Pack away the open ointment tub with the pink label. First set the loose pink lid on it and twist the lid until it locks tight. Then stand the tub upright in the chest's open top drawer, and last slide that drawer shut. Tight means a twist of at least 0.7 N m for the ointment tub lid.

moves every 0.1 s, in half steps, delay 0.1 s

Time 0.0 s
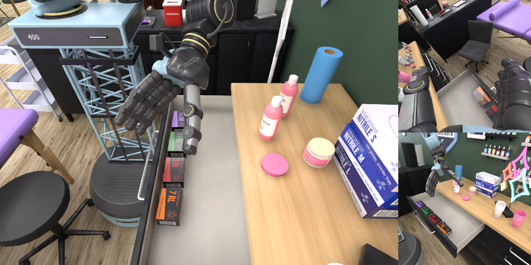C546 R485582329462555426424528559152t500408676i530590678m500590678r470590678e461444412

hold
R508500503502502498500t500503500i500497500m500497500r500497500
R519500506502504496500t500507500i500493500m500493500r500493500
R541498512507510491500t500510500i500490500m500490500r500490500
R564498521512516485500t500510499i500490499m500490499r500490499
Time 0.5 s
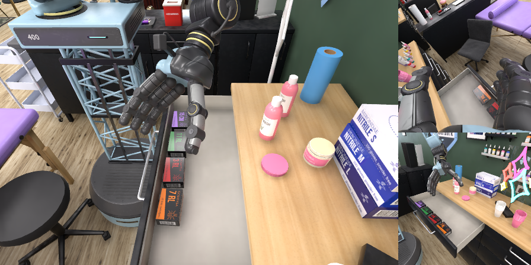C546 R490582330461558428428529563145t500414677i530583679m500583679r470583679e462444412

R582498526516520482500t500509499i500490499m500490499r500490499
R592498529516520480500t500508500i500490500m500490500r500490500
R596498528518522478500t500507500i500490500m500490500r500490500
R596500528518522478500t500507500i500489500m500489500r500489500
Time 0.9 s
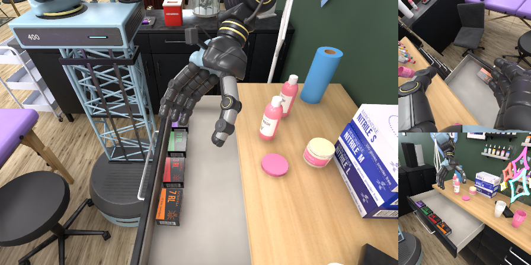C546 R509582337460571442443530576122t500424676i530570678m500570678r470570678e464447409

R596502528519520476500t500507500i500495500m500495500r500495500
R596504528519520476500t500507499i500495500m500495500r500495500
R595506530521520476500t500508499i500496500m500496500r500496500
R596510528521520476500t500499500i500497500m500497500r500497500
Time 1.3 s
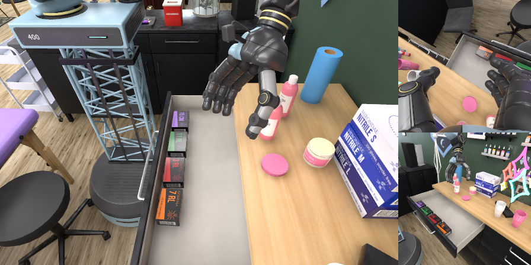C546 R530583344466584459460527588107t500433676i530563678m500563678r470563678e467453404

R594518528521520476500t500510501i500491500m500491500r500491500
R590524527519520476500t500500501i500499500m500499500r500499500
R586538525519518474500t500504500
R578552524519518474500t500501499
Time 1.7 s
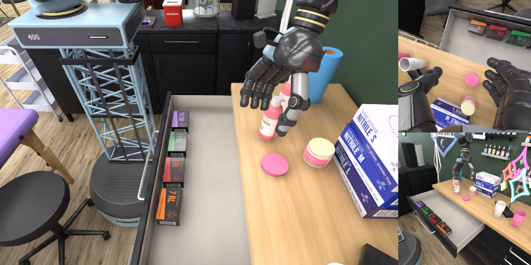C546 R550588350476594476478519596100t500436677i530559678m500559678r470559678e472462398

R564568519521518474500
R551582513521520474500
R531588507519518476500
R518588504517516476500
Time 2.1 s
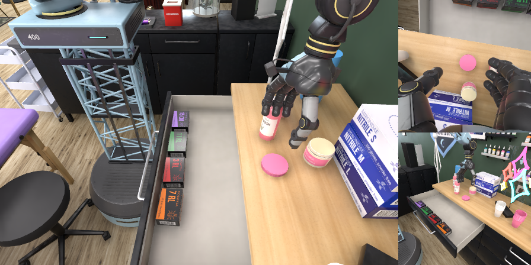C546 R562605354490599492494507600099t500438676i530560678m500560678r470560678e475473389

R506572501514512479500
R498548498510510485500
R498524500
R496510502
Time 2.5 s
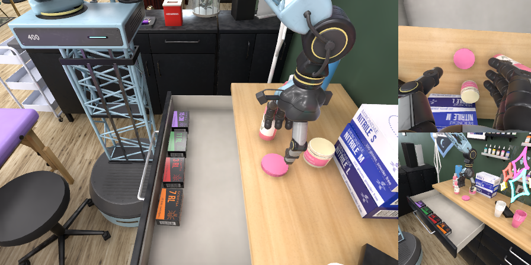C546 R563616355499600500502500600099t500438676i530560678m500560678r470560678e473478382

hold
R498500498
hold
hold
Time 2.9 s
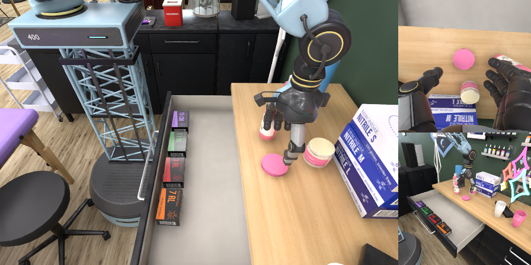C546 R563616354500600500502500600099t500438676i530560678m500560678r470560678e473478382

R500516500t500501500i500499500m500499500r500499500
R500534498t500505500i500498500m500498500r500498500
R500558496t500502500
R503572494t500503500
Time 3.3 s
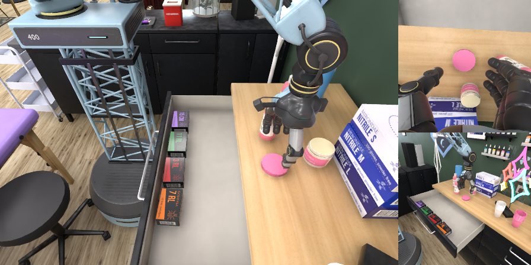C546 R563623354500600500502500600096t500440676i530559678m500559678r470559678e475482381

R500572496t500499500
R502560496
R500544496500500498500
R498534498
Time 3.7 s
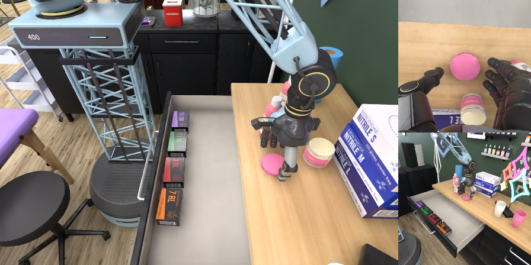C546 R564636353500600500502500600096t500440676i530559678m500559678r470559678e479492379

R498526500
R500524502e512514505
R500514500
hold
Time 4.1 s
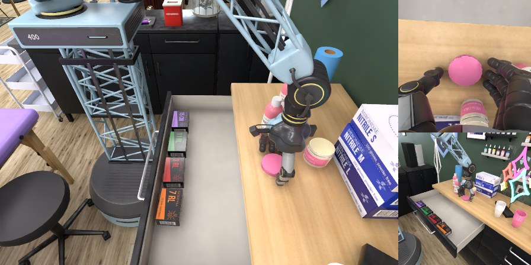C546 R563640353500600501502499600095t500440676i530558678m500558678r470558678e480494378

hold
hold
R500506500t500501500i500497500m500498500r500498500
R500502500i500498500
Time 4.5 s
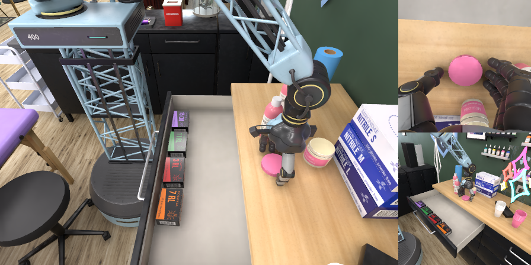C546 R563640353500600501502499600095t500440676i530559678m500558678r470558678e479494378

R500500500t500505500i500496500m500496500r500496500
Rt500510500i500494500m500494500r500494500
Rt500510500i500494501m500494501r500494501
Rt500509500i500494501m500494501r500494501
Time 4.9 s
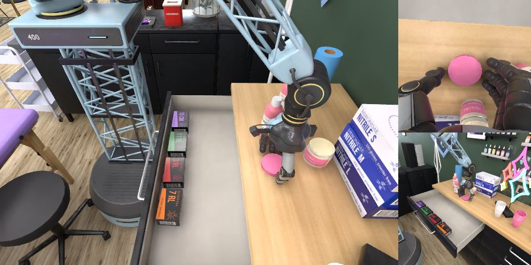C546 R564640353500600501502499600084t500447676i530554678m500554678r470554678e480494379

Rt500509499i500492500m500492500r500492500
Rt500508500i500492500m500492500r500492500
Rt500508499i500492499m500491499r500492499
Rt500509499m500488499r500494500
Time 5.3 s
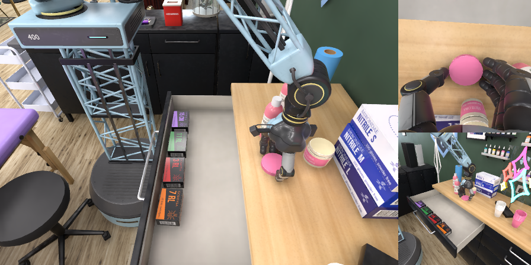C546 R564639353500600501502499600076t500453676i530547678m500552678r470546678e480494379

Ri500494500r500494500
Rm500487500
Rt500509499i500496500m500486499r500496500
Rm500485499
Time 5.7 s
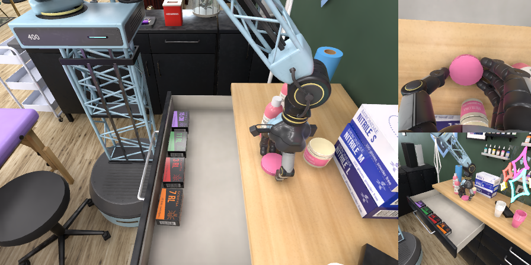C546 R564639353500600501502499600076t500453676i530543678m500552678r470541678e480494379

Rt500510499r500499500
hold
R498500498
R498488498
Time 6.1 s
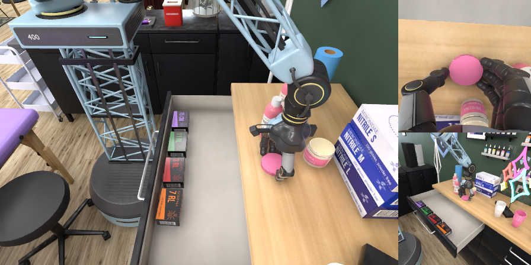C546 R563639353500600500502500600075t500453676i530542678m500552678r470541678e480493379

R500470500
R504446502r500498500
R508430505
R518424504
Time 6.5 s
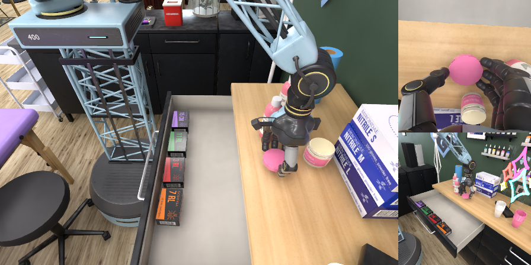C546 R564629353501600500502500600075t500453676i530542678m500551678r470541678e478487380

R530432505
R533454507
R529476507
R516492506
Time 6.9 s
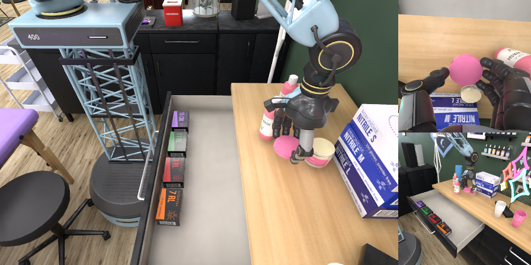C546 R571619355500600500502500600075t500453676i530542678m500551678r470540678e478485383

R506496501
hold
hold
R514500503
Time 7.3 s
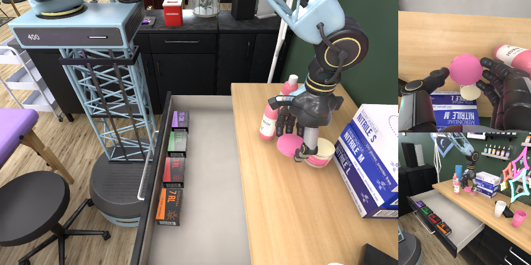C546 R571619355500600500502500600075t500453676i530542678m500551678r470540678e479485383

R533500507
R559502512
R579502516
R587502519
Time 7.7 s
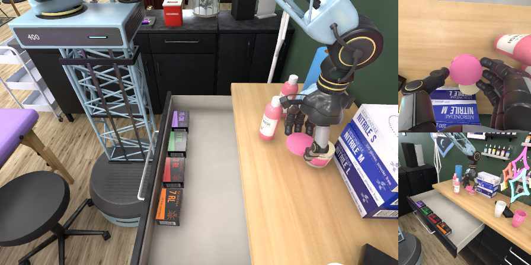C546 R583619357500600500502500600075t500453676i530542678m500551678r470540678e485494386

R585502519
R565508515
R541514508
R520518504
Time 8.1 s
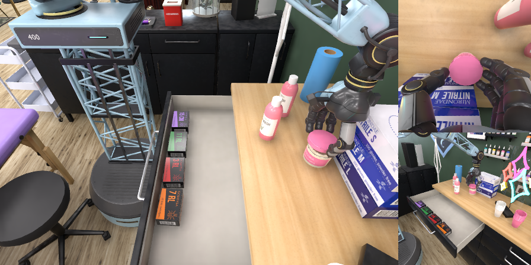C546 R597621360499600500502500600075t500453676i530542678m500551678r470540678e494508391

R506520501
R500518500
R498516500
R498514500
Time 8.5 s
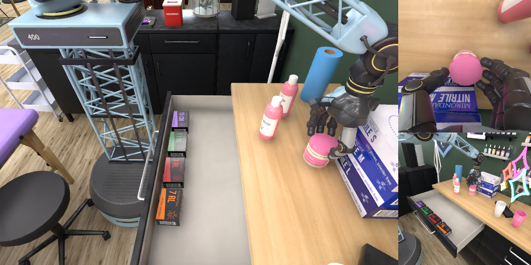C546 R598625360500600500502500600075t500453676i530542678m500551678r470540678e495511392

R498514500
R498514500
hold
R498512502
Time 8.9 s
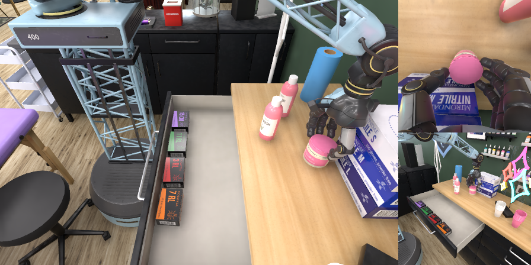C546 R598625360500600499502501600075t500453675i530542678m500551678r470540678e495512392

hold
R498510502
R498506502
R496500502
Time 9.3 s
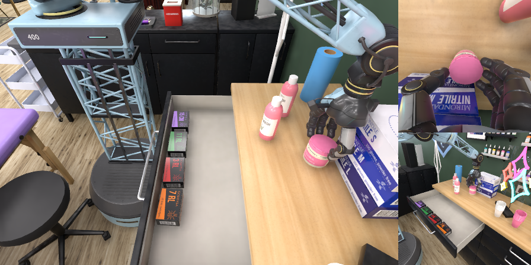C546 R598625360500600499502501600075t500453676i530542678m500551678r470540678e495511392

R494500501
R492504501
R494508499
R498510500
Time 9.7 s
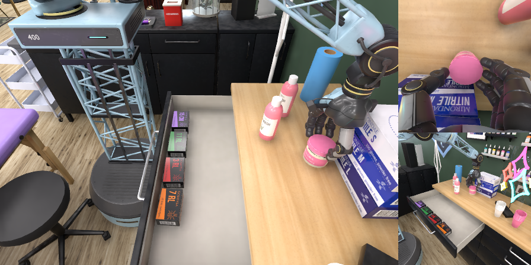C546 R597625360500600500502500600072t500454676i530542678m500550678r470540678e495510391

R498510498t500510499i500496500m500488500r500498500
hold
hold
R487508493
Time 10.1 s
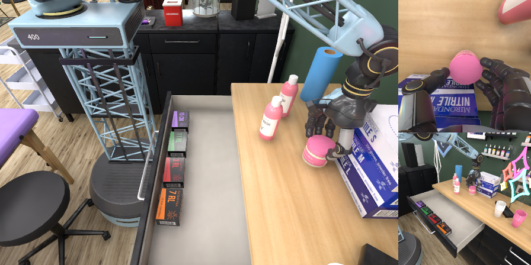C546 R597625360500600500502500600073t500454676i530542678m500550678r470539678e495511391

R476508483
R462508474
R457506470
R455506467
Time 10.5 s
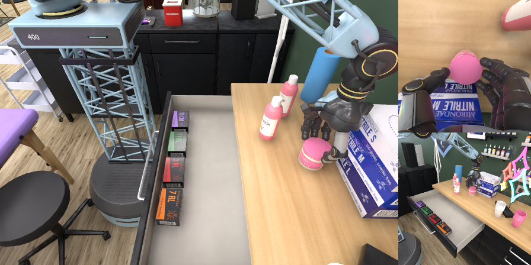C546 R591625356501600500502500600072t500454676i530542678m500550678r470539678e491506387

R455506469
R460504474
R468504479
R481504488
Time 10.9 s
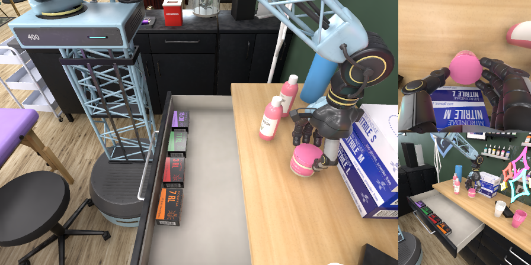C546 R583625351501600500502500600072t500454676i530542678m500550678r470539678e486501383

hold
R496504498
hold
Rt500507499i500497499m500490499r500499499
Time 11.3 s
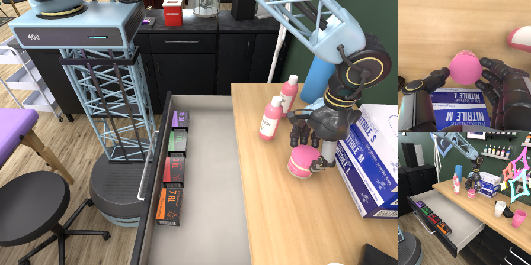C546 R583625350500600500502500600072t500454676i530542678m500550678r470539678e486500383

Rt500502500i500499500m500497500r500499500
Rt500499500i500501500m500501500r500501500
hold
Rt500499500i500501500m500501500r500502500
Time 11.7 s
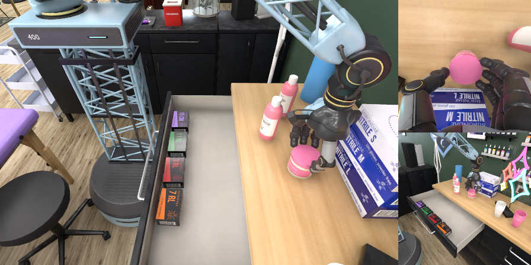C546 R583625350500600500502500600075t500453676i530543678m500552678r470539678e486500383

R498504498t500499500i500501500m500501500
Rt500497500i500504500m500503500r500504500
Rt500492500i500510500m500507500r500509500
Rt500490500i500511500m500509500r500512500
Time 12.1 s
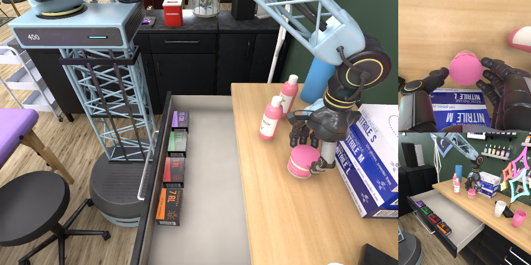C546 R583626350500600500502500600081t500450676i530547678m500555678r470544678e486501383

Rt500492500i500507500m500506500
Rt500497500m500501500
Rm500498500
R498496500m500496500
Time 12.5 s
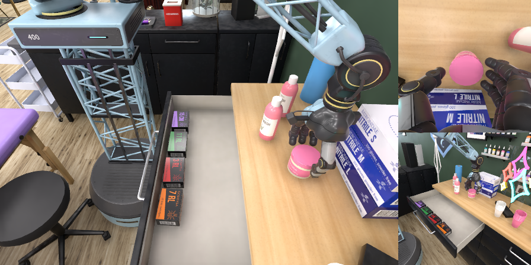C546 R582626350500600500502500600093t500444676i530553678m500560678r470553678e486501383

R498484504
R499472506m500496499
R499478506
R498492502m500497500
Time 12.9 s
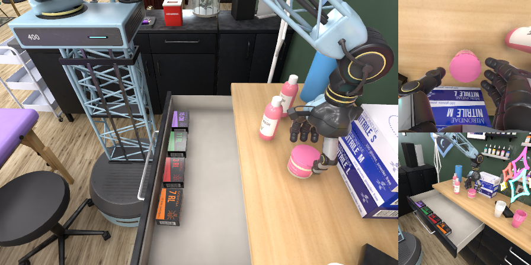C546 R582622351500600500502500600088t500444676i530553678m500555678r470553678e485498383

hold
Rt500502500i500498500m500498500r500498500
Rt500506500i500495500m500495500r500495500
Rt500509500i500491500m500492500r500491500
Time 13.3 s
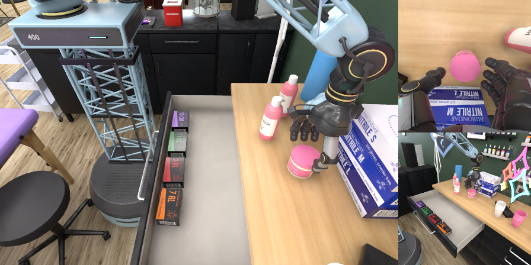C546 R582622351500600500502500600084t500445676i530552678m500553678r470551678e485498383

Rt500511500i500489500m500489500r500489500
Rt500512500i500488500m500488500r500488500
Rt500502500i500499500m500499500r500500501
Rt500504500i500498500m500499500r500499500
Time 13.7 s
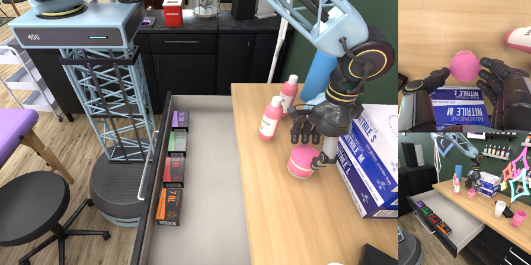C546 R582622351500600500502500600062t500456676i530540678m500541678r470540678e485498383

Rt500501500i500499500m500499500r500499500
Rt500505500i500495500m500495500r500495500
Rt500505500i500495500r500495500
Rm500495500
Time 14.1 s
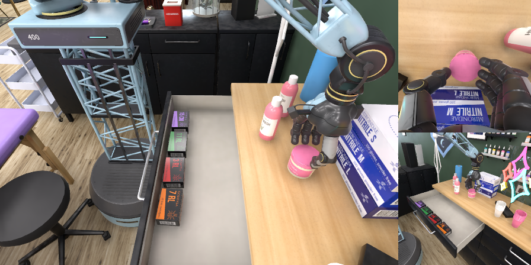C546 R582622351500600500502500600057t500459676i530538678m500539678r470538678e485498383

Rt500503500m500498500
Rt500501500
Rt500502500i500499500m500499500r500499500
Rt500501500
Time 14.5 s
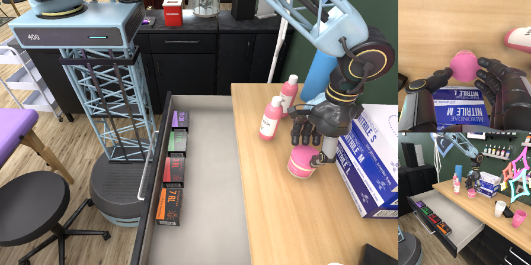C546 R582622351500600500502500600053t500461676i530536678m500537678r470536678e485498383

hold
hold
R500510502
R498520502
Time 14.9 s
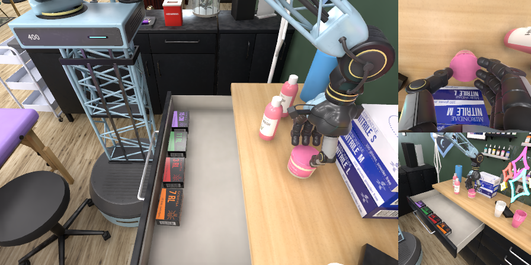C546 R582622351500600500502500600051t500462676i530536678m500536677r470536678e485498383

R498524500
R496530498500506500500t500502500i500498500m500500501r500498500
R496534498498532502500t500505500i500495500m500496502r500495500
R496536500498564502500t500508500m500493502r500495500
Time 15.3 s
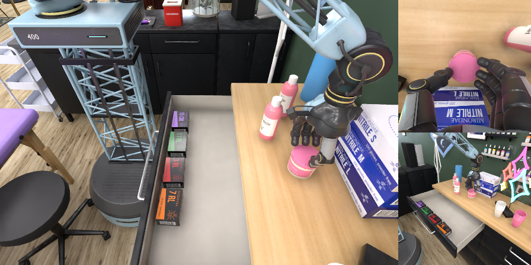C546 R582623351501600501512499599050t500463676i530534678m500536676r470534678e486499383

R496536500498584502500t500505500i500495500m500491502r500495500
R496536500498592502500i500495500m500491502r500495500
R496538502498594502500t500502500i500499500r500495500
R496538502498594504500m500502502r500500499
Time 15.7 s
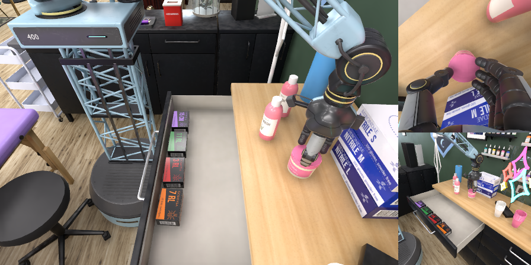C546 R582623351502600501569498572049t500462676i530531678m500534676r470528678e488497388

R496540502498594504500t500505499i500498499m500501501r500500499
R496540502500594504500t500507498e526514537
R496540504500596502500t500507499r500499500
R498540504500596502500
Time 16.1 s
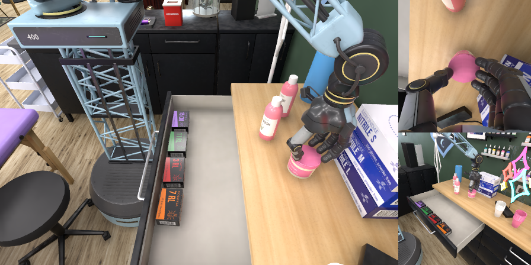C546 R582623350501600500599499511050t500462675i530531678m500535675r470528677e492496394

R498542504500594502500
R498542504500594502500
R499544506502594502500
R499546506502594502500
